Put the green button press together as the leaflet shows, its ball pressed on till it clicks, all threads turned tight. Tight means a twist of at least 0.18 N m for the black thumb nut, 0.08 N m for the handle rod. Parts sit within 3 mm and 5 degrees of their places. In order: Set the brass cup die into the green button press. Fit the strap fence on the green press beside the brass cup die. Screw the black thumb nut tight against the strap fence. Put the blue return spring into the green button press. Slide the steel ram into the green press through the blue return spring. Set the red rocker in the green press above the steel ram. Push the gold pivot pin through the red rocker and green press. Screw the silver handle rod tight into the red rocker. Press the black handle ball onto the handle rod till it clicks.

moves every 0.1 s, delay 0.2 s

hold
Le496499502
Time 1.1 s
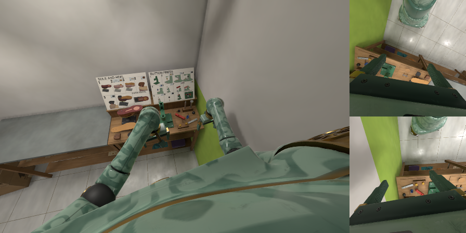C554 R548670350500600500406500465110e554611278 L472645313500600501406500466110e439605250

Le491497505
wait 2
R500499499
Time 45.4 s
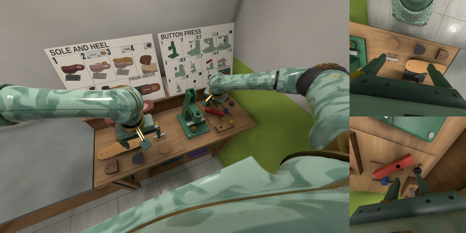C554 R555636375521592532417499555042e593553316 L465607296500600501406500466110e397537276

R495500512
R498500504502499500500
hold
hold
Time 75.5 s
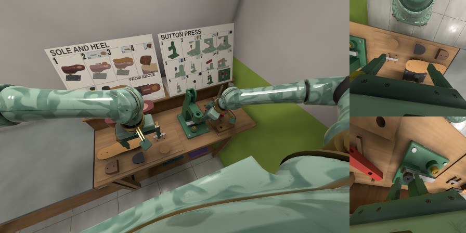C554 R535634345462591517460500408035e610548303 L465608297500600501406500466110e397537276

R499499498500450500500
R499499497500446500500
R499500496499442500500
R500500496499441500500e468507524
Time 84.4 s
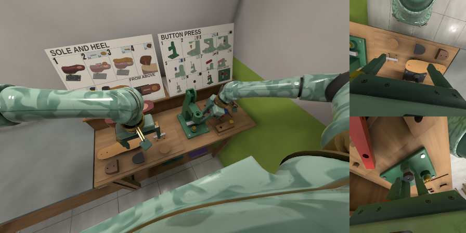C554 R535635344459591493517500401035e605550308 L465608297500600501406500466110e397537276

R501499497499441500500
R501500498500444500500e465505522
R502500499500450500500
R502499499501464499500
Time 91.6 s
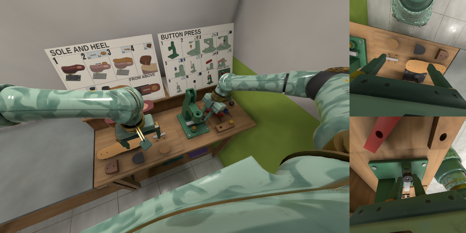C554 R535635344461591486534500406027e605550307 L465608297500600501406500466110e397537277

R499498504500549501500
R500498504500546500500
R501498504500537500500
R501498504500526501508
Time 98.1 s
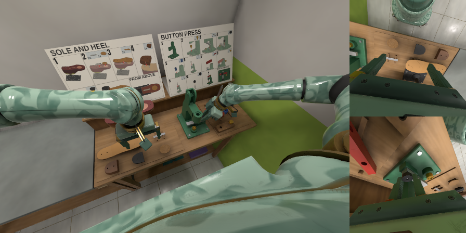C554 R535635344460591511473500404026e609549303 L465608297500600501406500466110e397537277

R500499500500505500500
R500499500500503500500
R500499500500503500500
hold
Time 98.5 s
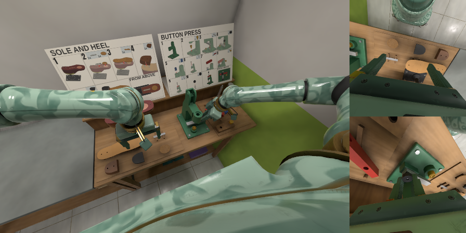C554 R535635344461591515465500406025e610549303 L465608297500600500406500466110e397537276

hold
R500499500500501501512
hold
hold
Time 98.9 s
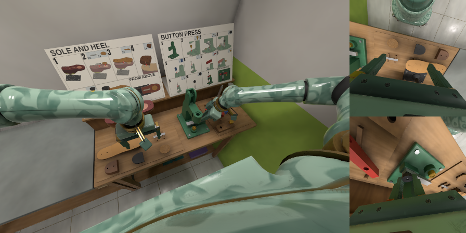C554 R535635344461591515464500407033e610549303 L465608297500600501406500466110e397537276

hold
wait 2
R504491498
R511484499500500499500
R524485506499498495500
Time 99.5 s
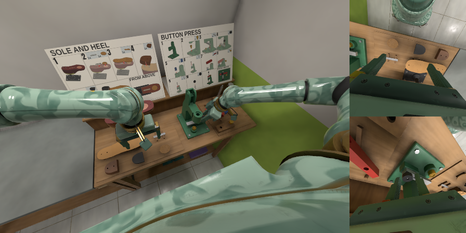C554 R535635344460591515463499407037e611548302 L465608297500600500406500466110e397537276

R536493514497495490500
R544500521496493487500e499491503
R548504525496493486500e495495507
R550506528496493485500
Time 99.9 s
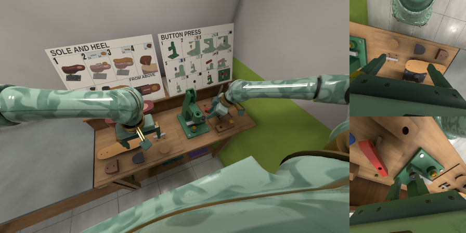C554 R547630348468594511467500406037e613545300 L465608297500600501406500466110e397537277

R550507526496493484500
R547508525497493485500
R540510522497494486500
R526514514498495489500
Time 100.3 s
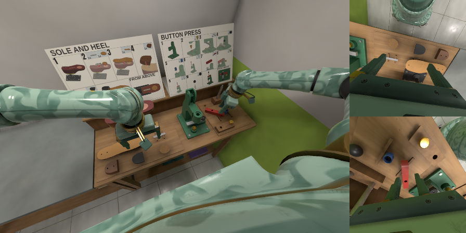C554 R567632358488599503477501403037e609545304 L465608297500600501406500466110e397537276

R512516506499497493500
R504511501
R502504500
hold
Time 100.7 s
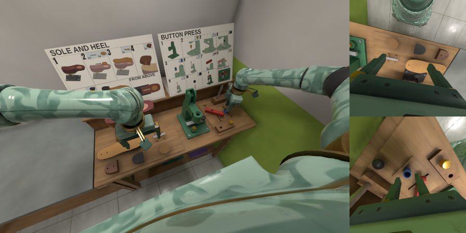C554 R577638363500600500483500401037e605547307 L465608296500600501406500466110e397537276

hold
R499507499
R499515499
R500518500
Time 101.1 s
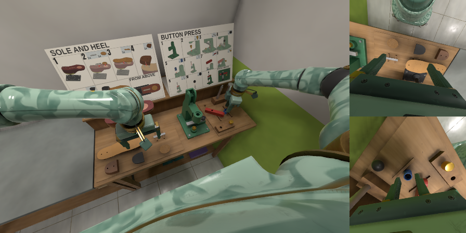C554 R577639363500600500483500401037e605548308 L465608297500600501406500466110e397537276

R501514500
R500508500
hold
R500500499
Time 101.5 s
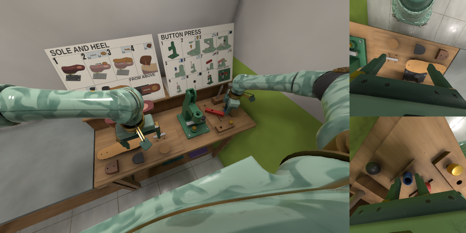C554 R577645363500600500483500401037e603551309 L465608296500600500406500466110e397537276

R500500499500500500478
hold
hold
hold
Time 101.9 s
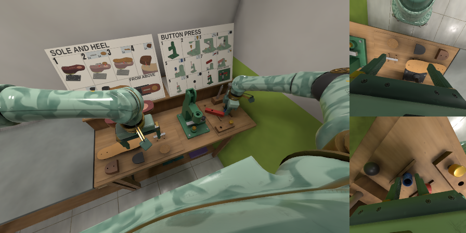C554 R577646363500600500483500401024e603551309 L465608297500600501406500466110e397537276

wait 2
R500487499
R498474498e508486496
R488463491e512481492
R476459482e512482491
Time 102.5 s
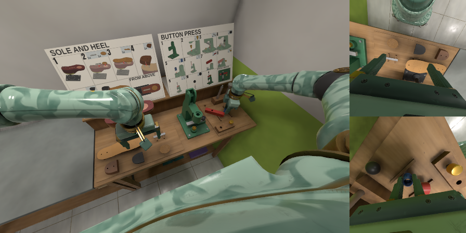C554 R576641363500600501483501401024e605548308 L465608296500600500406500466110e397537276

R467456476e510484492
R463456473e506487495
R462457472e503487498
R462457472
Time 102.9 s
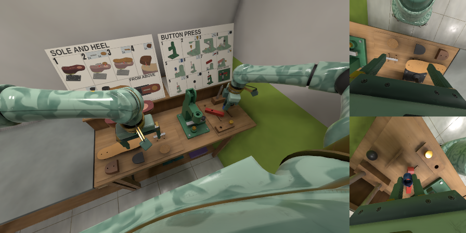C554 R564624355500600501483501402024e609542304 L465608297500600500406500466110e397537276

R462457472
R461458472
R458463471
R455470471
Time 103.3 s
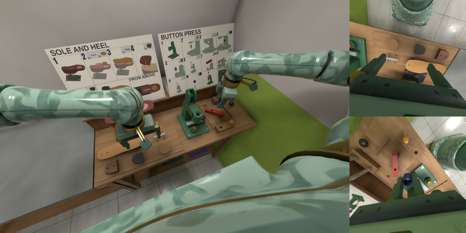C554 R549606343500600501483501402024e609536305 L465608297500600500406500466110e397537276

R452486473499500499500
R453501477
R461509483e470497522
R473509489e477499515
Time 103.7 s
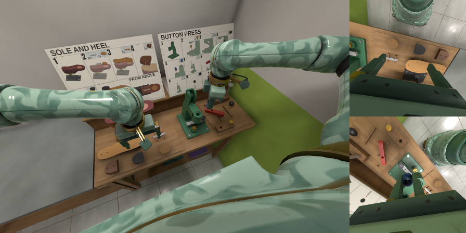C554 R530599333502600500483500402024e598533315 L465608297500600500406500466110e397537276

R486505494e489500507
R495502497
hold
hold
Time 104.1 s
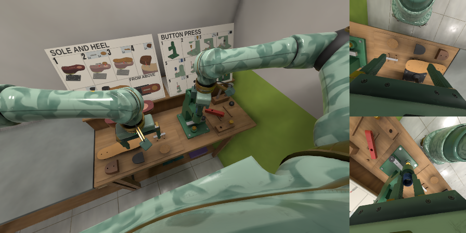C554 R522602330501600500483500402024e592533319 L465608297500600501406500466110e397537276

hold
R500502499
R500504499
R500505499
R500505500
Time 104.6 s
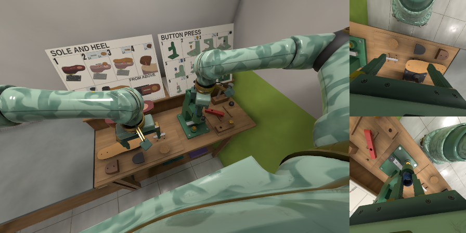C554 R522603330501600500483500402024e591533319 L465608297500600500406500466110e397537276

R500505500
R500499500
hold
hold
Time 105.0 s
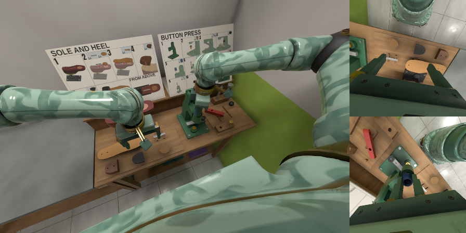C554 R522604330501600500483500402024e591534319 L465608297500600501406500466110e397537277

R500500499
hold
hold
R500501500
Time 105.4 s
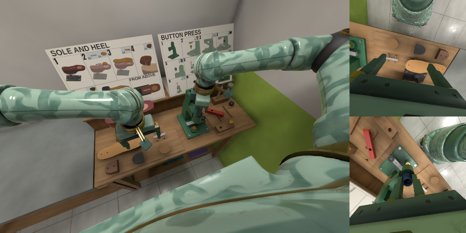C554 R522604330501600500483500402024e591534319 L465608297500600501406500466110e397537276

R501502500
hold
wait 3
R501501500
hold
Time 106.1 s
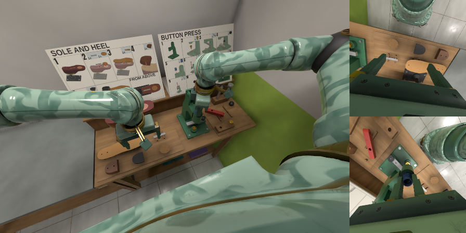C554 R522604330501600500483500402024e592534319 L465608297500600500406500466110e397537276

R501503500
R501505500
R500500500500500500500
R500499500
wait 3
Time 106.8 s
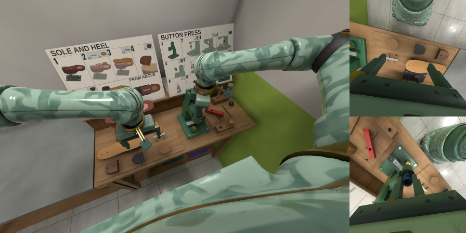C554 R522604330501600500483500402024e592534319 L465608297500600500406500466110e397537276

hold
R501501500
R501502500
hold
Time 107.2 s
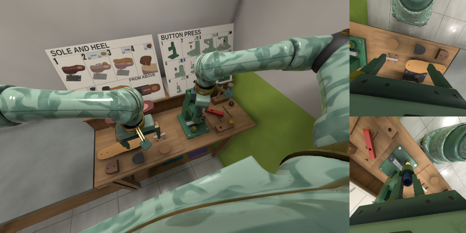C554 R522604330501600500483500401024e592534319 L465608297500600500406500466110e397537276

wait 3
R501501500
hold
R502503500
R501504499
R500500500
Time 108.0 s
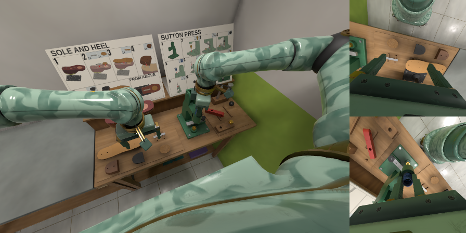C554 R522604330500600500483500401024e592534319 L465608297500600501406500466110e397537277

R501499500
hold
hold
hold
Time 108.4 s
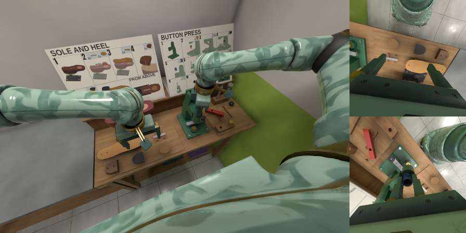C554 R523604330501600500483500402024e592534319 L465608297500600500406500466110e397537276

hold
R500501499
R500502499
hold
hold
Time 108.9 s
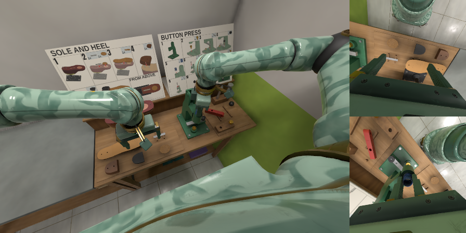C554 R523605330501600500483500402024e592534319 L465608297500600501406500466110e397537276

hold
hold
hold
R500501500
R500502500
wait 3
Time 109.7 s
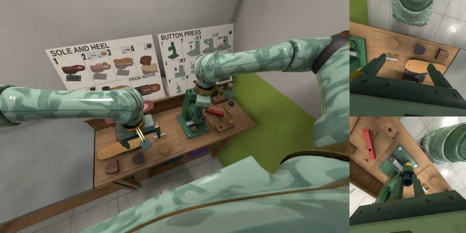C554 R523605330501600500483500402024e592535319 L465608297500600500406500466110e397537276

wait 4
R500499499500500500510
hold
hold
R500500500
hold
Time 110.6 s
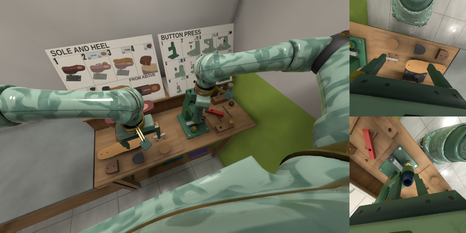C554 R523605330501600500483500402034e592535319 L465608297500600500406500466110e397537276

hold
R500498499
R500488499
R502479502500500500512
R512478512500501500500
R523484524499502500500
R533495535499503500500
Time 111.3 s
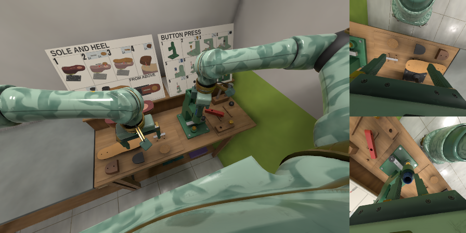C554 R523600331501600500483500402046e594532317 L465608297500600501406500466110e397537276

R539504541500504500500
R541509543501504500500
R542509543501504500500
R541509543501504500500
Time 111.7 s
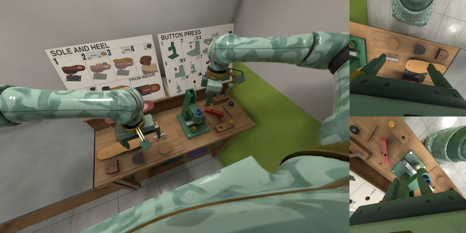C554 R537599346500600499478499402046e601534312 L465608297500600501406500466110e397537276

R541510543501504499500
R541510543501504499500
R541510543501504500500
R541512544501503500500
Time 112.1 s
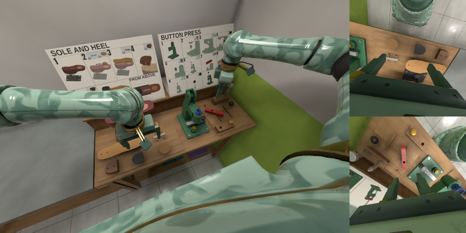C554 R555603363500600499473499404046e602537311 L465608297500600501406500466110e397537276

R540514543501503500500e483506513
R537515540501503499500
R533515537
R526513529501501499500
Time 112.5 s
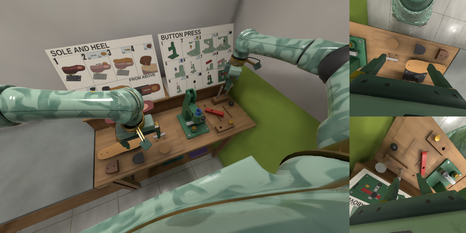C554 R572608381499600499468498405046e596540316 L465608297500600501406500466110e397537276

R518509520
R509504510501501499500
R503502504
R500500501
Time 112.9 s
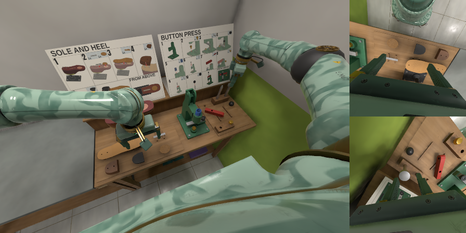C554 R582613392500600499467499406046e586544321 L465609297500600501406500466110e397537276

R500500500501500500500
hold
hold
R499508500
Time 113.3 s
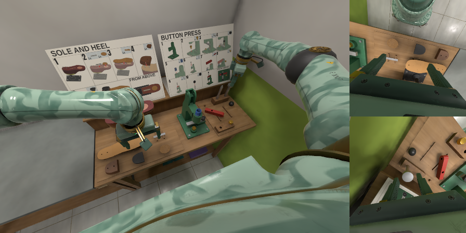C554 R582613392500600500466499406046e586544321 L465609297500600500406500466110e397537276

R499516500
R499519500
R500516500
R500510500
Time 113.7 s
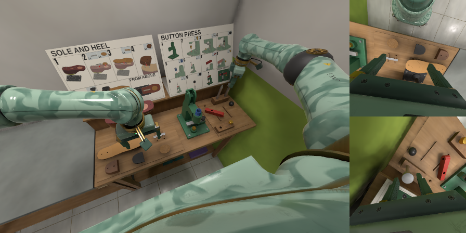C554 R582617392500600500466500406046e584547322 L465609297500600500406500466110e397537276

hold
hold
R500499499500500500476
hold
